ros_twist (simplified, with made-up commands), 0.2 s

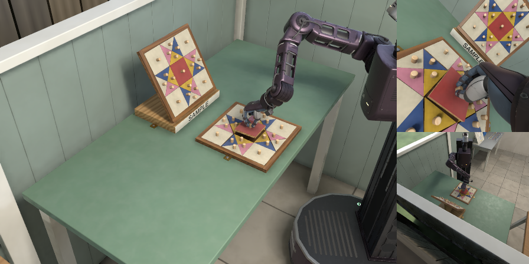R 517 3 57, 0 0 -100, 89 -46 0, 5, tips 13 30 104, 20 48 105, 6 49 105, -8 35 50, -18 34 45. Base. Camera 612 1253 1011, 7 -78 -63, -100 -9 1

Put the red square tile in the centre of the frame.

twist: {linear: {x: 0.000, y: 0.000, z: -0.012}, angular: {x: 0.00, y: 0.00, z: 0.00}}
gripper: {position: 0.000}
thumb: {thumb_x: 0.000, thumb_y: 0.000, thumb_z: 0.000}
index: {index_x: 0.000, index_y: 0.000, index_z: 0.000}
middle: {middle_x: 0.000, middle_y: 0.000, middle_z: 0.000}
ring: {ring_x: 0.000, ring_y: 0.000, ring_z: 0.000}
little: {little_x: 0.000, little_y: 0.000, little_z: 0.000}
cmd_vel: {linear: {x: 0.000, y: 0.000}, angular: {z: 0.00}}
